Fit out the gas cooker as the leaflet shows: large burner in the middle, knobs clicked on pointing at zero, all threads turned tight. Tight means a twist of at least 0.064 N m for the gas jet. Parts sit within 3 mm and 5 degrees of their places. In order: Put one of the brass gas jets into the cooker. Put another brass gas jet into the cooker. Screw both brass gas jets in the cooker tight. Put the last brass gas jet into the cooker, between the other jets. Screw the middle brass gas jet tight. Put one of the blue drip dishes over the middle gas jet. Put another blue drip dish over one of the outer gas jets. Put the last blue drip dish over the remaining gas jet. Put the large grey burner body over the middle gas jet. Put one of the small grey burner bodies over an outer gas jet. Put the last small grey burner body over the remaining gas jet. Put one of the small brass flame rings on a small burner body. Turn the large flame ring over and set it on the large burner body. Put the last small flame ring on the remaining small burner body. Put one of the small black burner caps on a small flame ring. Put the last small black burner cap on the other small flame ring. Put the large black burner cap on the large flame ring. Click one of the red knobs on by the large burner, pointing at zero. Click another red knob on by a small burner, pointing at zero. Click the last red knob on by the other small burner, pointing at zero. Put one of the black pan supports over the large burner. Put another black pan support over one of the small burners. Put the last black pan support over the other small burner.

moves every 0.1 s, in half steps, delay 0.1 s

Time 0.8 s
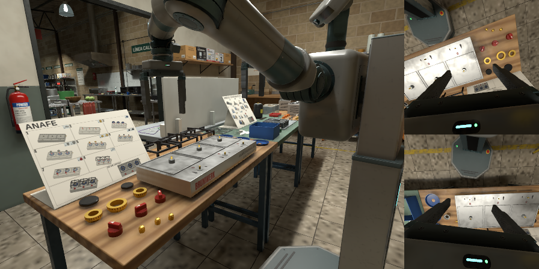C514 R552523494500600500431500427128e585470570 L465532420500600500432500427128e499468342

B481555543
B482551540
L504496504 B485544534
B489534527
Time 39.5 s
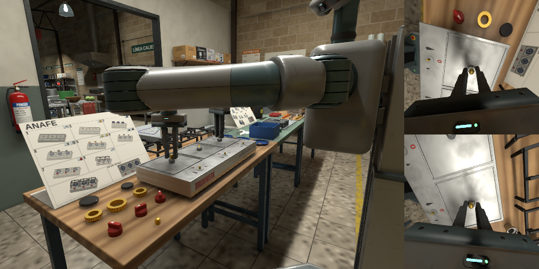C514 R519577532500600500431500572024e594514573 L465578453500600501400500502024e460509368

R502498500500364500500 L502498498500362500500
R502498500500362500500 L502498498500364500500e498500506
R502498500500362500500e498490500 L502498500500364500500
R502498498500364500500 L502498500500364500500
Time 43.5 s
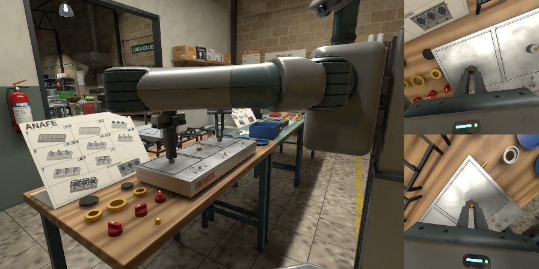C514 R519578532500600500597500478013e594517573 L466578453500600500584500554013e460508369

R500498504500596500500 L502500500500596500500
hold
hold
hold
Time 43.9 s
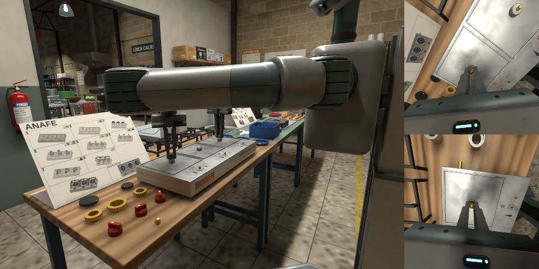C514 R519578532500600500580500440013e594517573 L466578453500600500599500515013e460509369

hold
R502498504500500500511 L502500500500500500511
hold
R502498500
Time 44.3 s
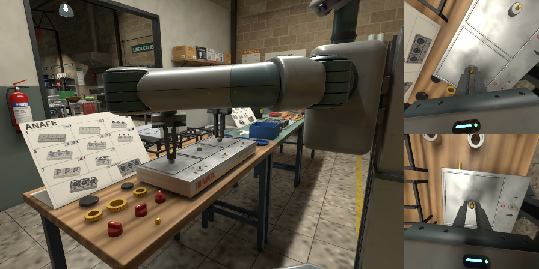C514 R519578532500600500580500439024e594517573 L466578453500600499599500515013e460509369

hold
hold
hold
R502498500500496500500 L502496500500496500500
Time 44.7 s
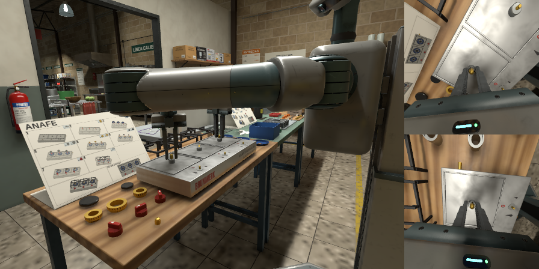C514 R519578532500600500580500440024e594517573 L466578453500600499599500515024e460509369

R502498500500466500500 L502496500500460500500
R502500500500432500500 L502498500500414500500e498496502
R502500498500404500500 L502498498500380500500
R502498498500394500500e496496498 L502498498500366500500
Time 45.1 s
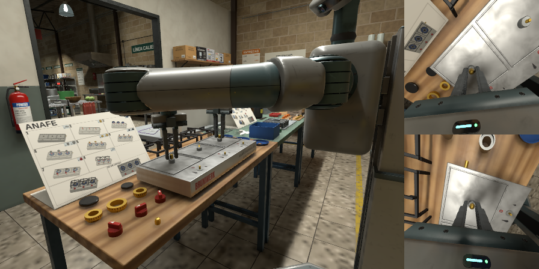C514 R519578532500600499595500469024e594518573 L466578453501600500585500553024e460508369

R502496498500392500500 L502496500500364500500
R502498500500392502500 L502498500500364500500
R502500500500390502500 L502500500500364502500
R502498500500390502500 L500498500500364502500
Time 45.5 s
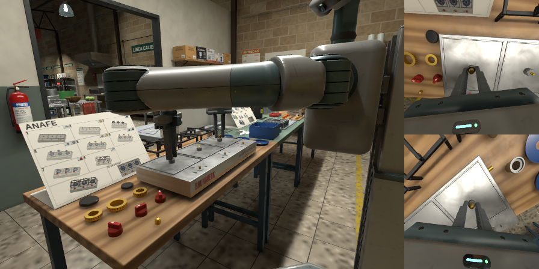C514 R519578532500600500594500534024e594517573 L466578453501600500519500598024e460509368

R502498500500390500500 L502498498500362500500e500504500
R502498500500392500500 L502498498500362500500
R502498498500392500500e498490500 L502498498500364500500
R502498498500392502500 L502498500500364500500
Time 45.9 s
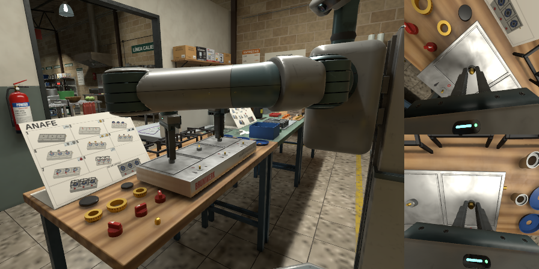C514 R519578532501600500553500585024e594516573 L465578453500600501440499580024e460509368

R502498500500390502500 L502498500500364500500e499498508
R502498500500390500500 L502498500500364500500
R502498500500390500500 L502498500500364500500
R500496500500392500500e496490498 L502498500500364500500
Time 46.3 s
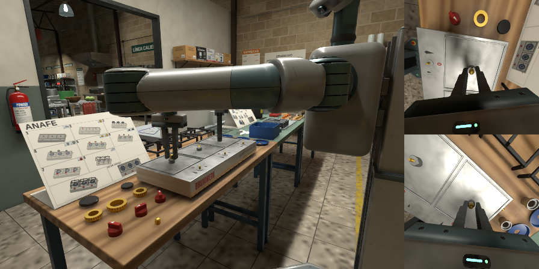C514 R519578532500600500498500600024e594515573 L466578453500600501402499520024e460509368

R502498498500392500500 L502498498500362500500
R502498498500392500500 L502498498500362500500
R502500498500390500500 L502498498500362500500
R502498500500390500500 L502498500500364500500e498500506
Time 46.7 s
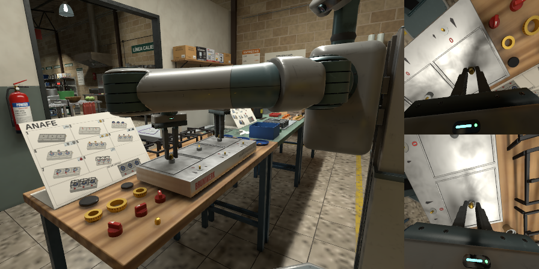C514 R519578532500600500431500572024e594514573 L465578453499600500426499433024e460510368

R502498500500390500500e500500500 L502498500500364500500
R502498500500392500500 L502498500500364500500
R502498500500392500500 L502496500502364500500
R502500500500392500500 L504500498502364500500
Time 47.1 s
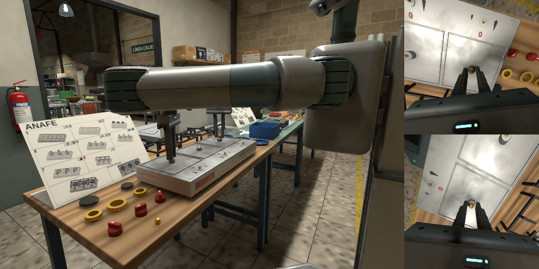C514 R519578532500600500401500514024e594513573 L466578453499600499499499400024e460508369

R502498500500392500500 L502500498500364500500
R502498500500416500500 L502500500500396500500
R502498498500452500476 L502498500500440500476
hold
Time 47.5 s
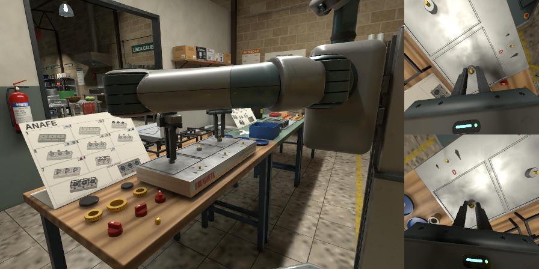C514 R519578532500600500407500462018e594513573 L466578453500600499560500420014e460510369

hold
hold
R502498498500502500500 L502496498500502500500
R502498498500528500500 L502496500500534500500
R502498498500564500500e496498498 L502496500500578500500
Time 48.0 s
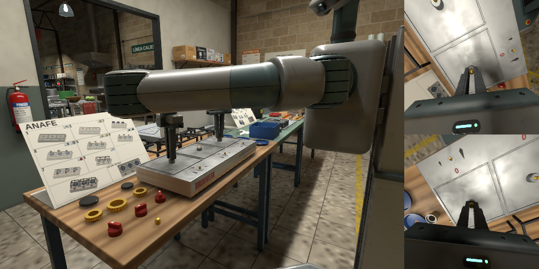C514 R519578532500600500408500461013e594513573 L466578453500600499562500422013e460510369

R502498498500592500500 L502498500500616500500
R502498498500604500500 L502498500500632500500
R502498498500608500500 L502498498500636500500e500498500
R500498498500610500500 L502498498500636500500
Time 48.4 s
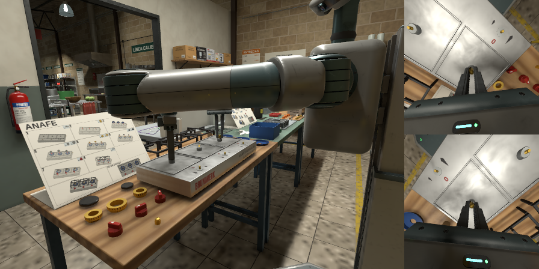C514 R519578532500600500400500506013e594513573 L466578453500600499509500400013e460510369

R500498498500610500500 L502498498500636500500
R500498498500610502500 L502496498500636500500
R500498498500610502500 L502496500500638500500e498496502
R498498500500610502500e498502500 L502496500500638500500
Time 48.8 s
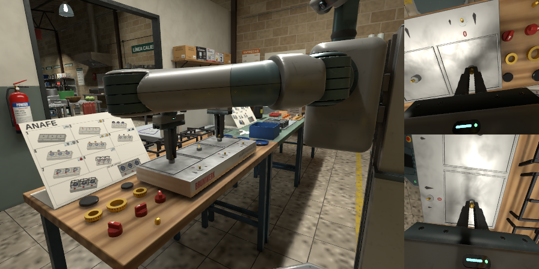C514 R520578532500600500431500572013e594514573 L466578453499600500425500433013e460510368

R498498500500610502500 L502496500500636500500
R498498500500610502500 L502496498500636500500
R498498500500610500500 L502496498500636500500
R498498500500610500500 L502496498500638500500
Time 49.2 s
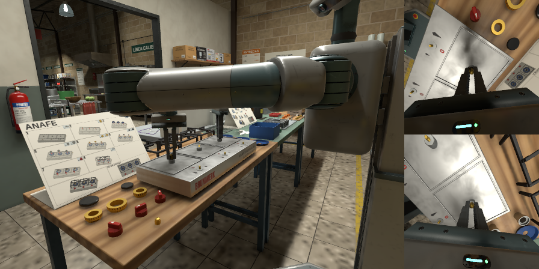C514 R520578532501600500482500598013e594514573 L466578453500600500400500500013e460509368

R496498502500610500500 L502498498500636500500e500500502
R496498502502610502500 L502498498500636500500
R496498502502612502500 L502498498500636500500
R498498504502612500500 L502498498500638500500
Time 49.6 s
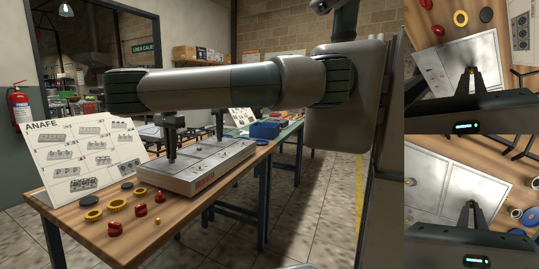C514 R520578532501600499546500589013e594515573 L466578453500600501432500574013e460509368

R498498504502610500500e496508498 L502498498500638500500e500496504
R498498504502610500500 L502498498500636500500
R498498504502610500500 L502498498500636500500
R498498504502610500500 L502498498500636500500
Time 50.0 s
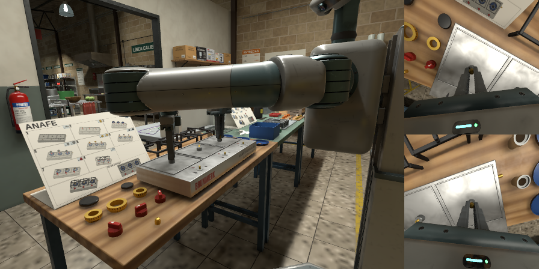C514 R520578531500600499594500534013e594517573 L466578453501600500519500598013e460509368

R498498506502610500500 L502498498500636500500e498496504
R500498506502610500500e496498498 L502498498500636500500
R500498506502612500500 L502496498500638500500
R500498506502592500500 L502496498500612500500
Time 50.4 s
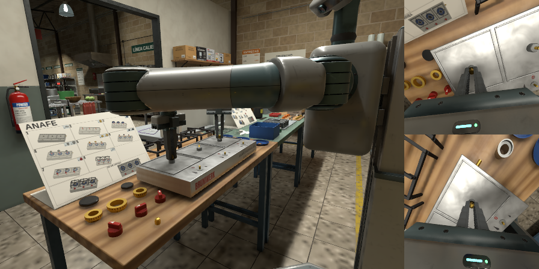C514 R519578531500600499597500477013e594518573 L466578453500600500579500561013e460508368

R502498506502556500500 L502496498500568500500
hold
hold
hold
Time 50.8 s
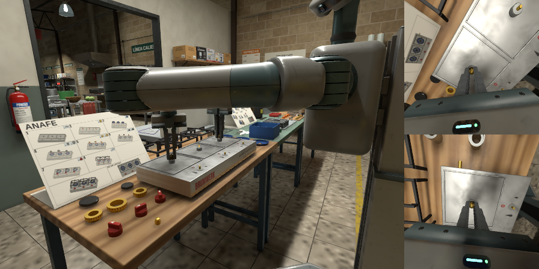C514 R519578531500600499580500440013e594517573 L466578453500600500599500515013e460508369

hold
R502498504502500500511 L502496498500500500511
hold
R502498504
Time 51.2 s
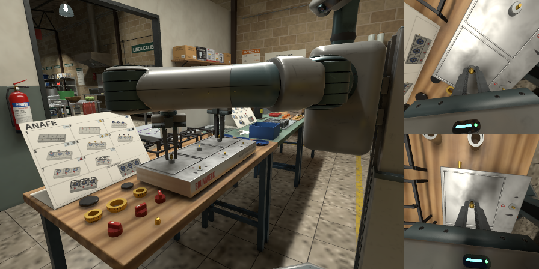C514 R519578532500600500580500440024e594517573 L466578453500600500599500514024e460508368

L502498500
R502498500500476500500 L502500500500474500500
R502498500500432500500 L502500500500430500500
R502498500500390500500 L502498500500390500500
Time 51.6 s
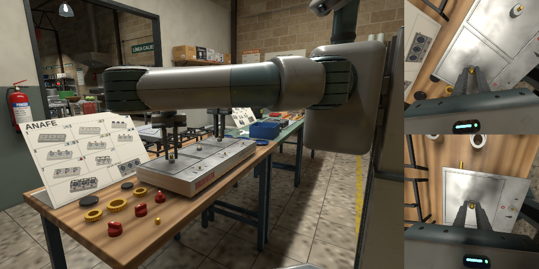C514 R519578532500600500588500452024e594517573 L466578453501600500596500529024e460509368

R502498500500370500500 L502498500500370500500e498500504
R502498498500364500500 L502498500500364500500
R502498498500362500500e496492498 L502498500500362500500
R502496498500362500500 L502496500500362500500
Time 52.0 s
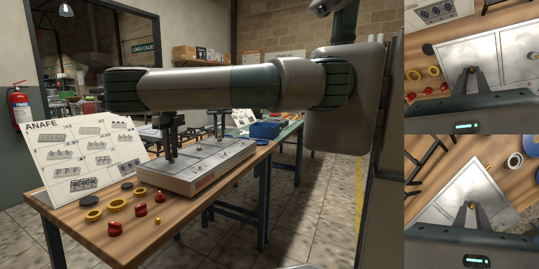C514 R519578532500600500598500520024e594517573 L466578453501600500555500584024e460509368

R502496500500362500500 L502498498500362500500
R502500500500362500500 L502500498500362500500
R502500500500362502500 L502498500500362500500
R502498498500362502500 L502498500500362500500e498500506
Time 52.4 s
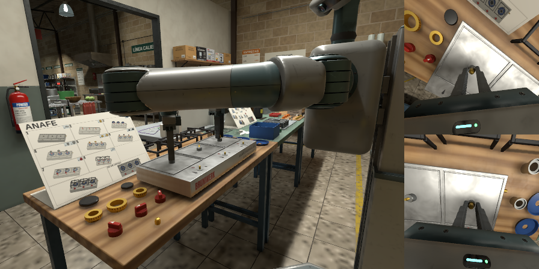C514 R519578532501600500541500591024e594515573 L466578453500600501464499593024e460509368

R502498498500362500500e498492500 L502498500500362500500
R502498500500362500500 L502498500500362500500
R500496500500362500500 L502496500500362500500
R502498500500362500500 L502500498500362500500
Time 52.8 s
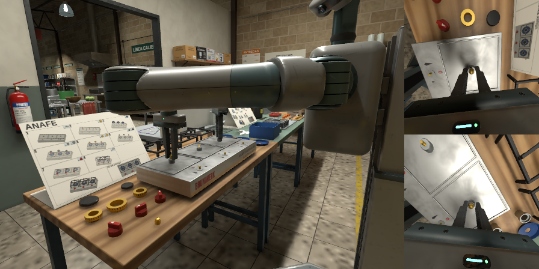C514 R519578532500600500460500592024e594514573 L466578453500600501407499536024e460508368

R502498500500362500500 L502498498500362500500
R502498500500362500500 L502498498500362500500
R502498500500364500500 L502498498500362498500e498500506
R502498498500364500500e496494498 L502498500500364498500
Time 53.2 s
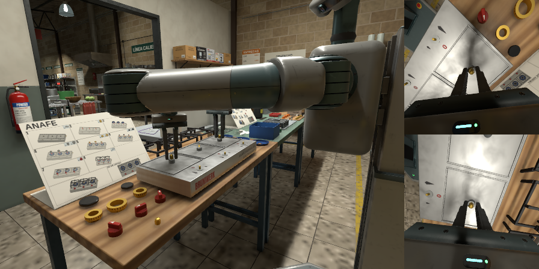C514 R519578532500600500409500541024e594514573 L466578453499600500407499464024e460510368

R502498498500362500500 L502498500500364500500
R502496500500386500500 L502496500500388500500
R502500500500432500500 L502500498500432500500
R502500500500472500476 L502498500500472500476
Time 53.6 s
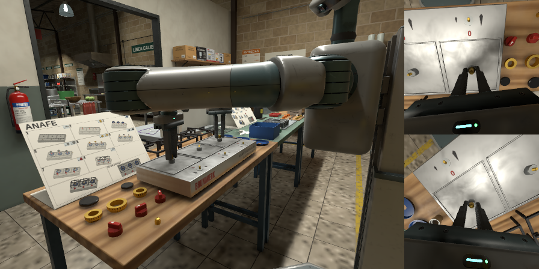C514 R519578532500600500407500464024e594513573 L466578453500600500460500408024e460509368

hold
hold
hold
R502498498500526500500 L502498498500524500500
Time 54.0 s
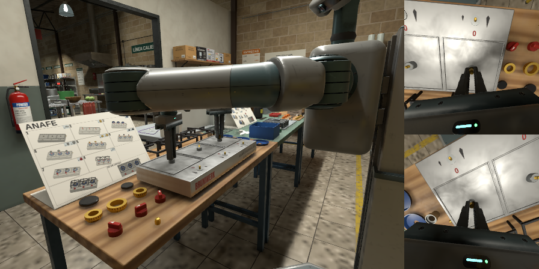C514 R519578532500600500408500461013e594513573 L466578453500600500463500407013e460509369

R502498498500570500500 L502498498500568500500
R502498498500610500500 L502498498500606500500
R502498498500630500500 L502498500500626500500
R502498498500636500500e494502496 L502498500500632500500
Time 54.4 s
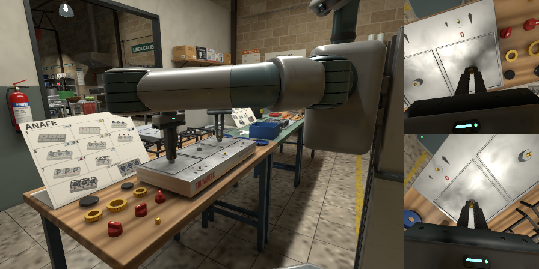C514 R520578532500600500401500514013e594514573 L466578453500600500421500438013e460509368

R500498498500636500500 L502498500500634500500
R500498498500636500500 L502498500500634500500
R500498498500638500500 L502498500500634500500
R498498500500638500500e496506498 L502498500500634500500e500498502
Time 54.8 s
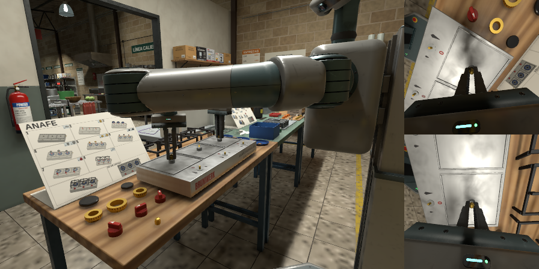C514 R520578532500600500443500582013e594514573 L466578453500600500401500515013e460510368

R498498500500638500500 L502498500500634500500
R498498500500638500500 L502498500500634500500
R496498500500638500500 L502498500500634500500
R496498502500638502500 L502498498500634500500e500498502
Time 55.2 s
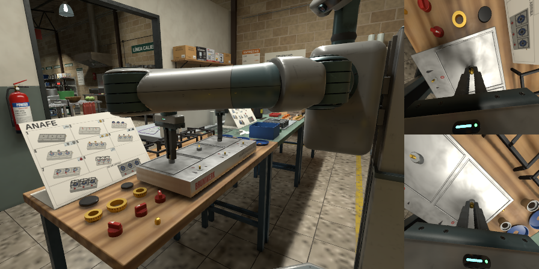C514 R520578532501600500523500597013e594516573 L466578453500600500443500582013e460510368

R496498502502638502500 L502498498500634500500
R496498502502638502500 L502498498500634500500
R498498504502638500500 L502498498500634500500
R498498504502638500500e496504498 L502498498500634500500e498498504
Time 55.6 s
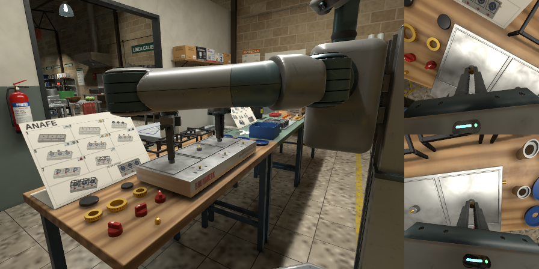C514 R520578531500600499588500548013e594517572 L466578453500600500520500598013e460509368

R498498504502638500500 L502498498500634500500
R498498506502624500500 L502498498500620500500
R500498506502598500500 L502498498500596500500
R500498506502574500500 L502498498500574500500
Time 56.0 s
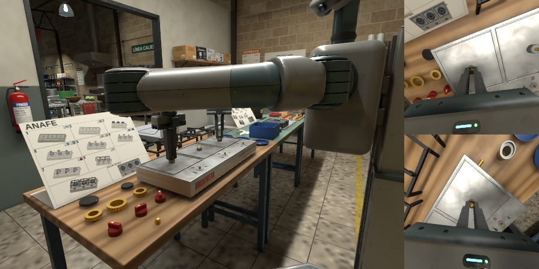C514 R519578531500600499597500476013e594517572 L466578453500600500581500559013e460509368

R500498506502562500500 L502498498500562500500
R502498506502548500500 L502498498500548500500e498494504
R502498504502532500500e496496498 L502498498500530500500
hold
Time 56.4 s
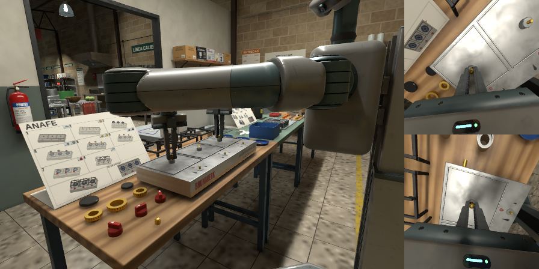C514 R519578532500600499586500448014e594518572 L466578453500600500594500533014e460508368

hold
hold
hold
R500498504500502500519 L502498500500504500519
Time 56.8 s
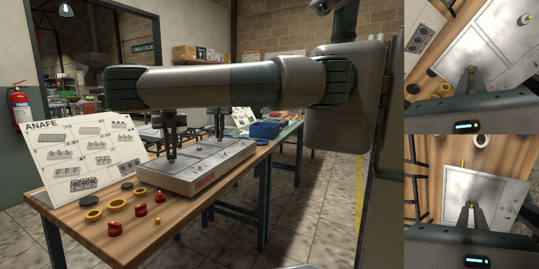C514 R519578532500600500585500447014e594517572 L466578453500600500595500532014e460508368

hold
R502498502
hold
R504484500502498500500 L502482498500498500500
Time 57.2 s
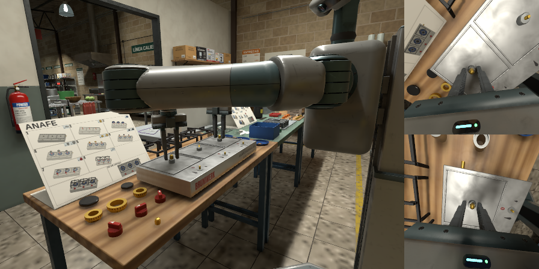C514 R519578532500600499584499446033e594517573 L466578453501600500595500531033e460508368

R502456502 L502458496500496500500
R506430520500482500510 L502436478500476500500
R510414551500460500500 L504428446500446500500
R517428585500434500516 L504444419500418500500
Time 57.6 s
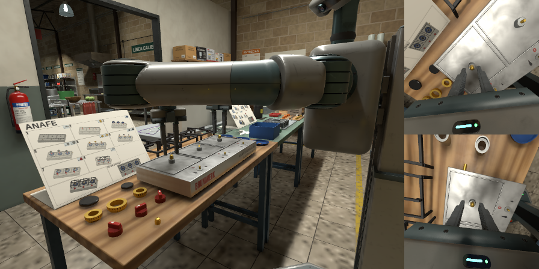C514 R520569536500600500589500455043e595512573 L465570450500600500590500543033e460504365

R518456607500416502500 L505474407500404500500
R524488621500406500515 L503502406500400500500
R522510627500402500500 L503520407498402500500
R522522627500400500516 L503530409498402498503
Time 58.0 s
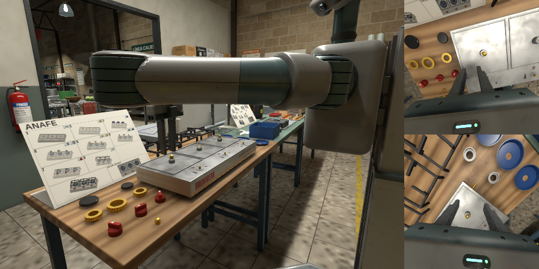C514 R524564556500600499600500507074e605510577 L465568433500600501551499586033e463504348

R522526625502402502500 L503534409500404498500e530510417
R524528625502402502500 L503536407500404500500e533514413
R524528623502402502515 L503536407500404500500e537514415
R522530623502402500500 L505536407500404500503e540518419
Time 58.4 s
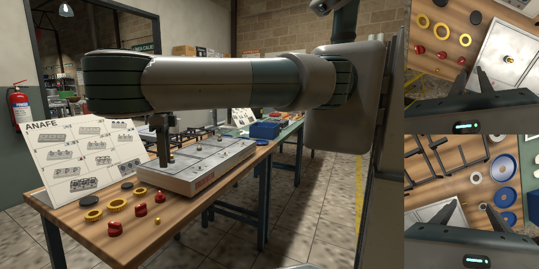C514 R528569577500600499579500562105e613511579 L465574418500600501495499600036e469506332

R522530625502402502515 L503538407500404500500e546514420
R522530625502404502500 L503536409498404500500
R522532621502404502500 L503538409498404498500
R521540615502408500508 L505538407500404498500
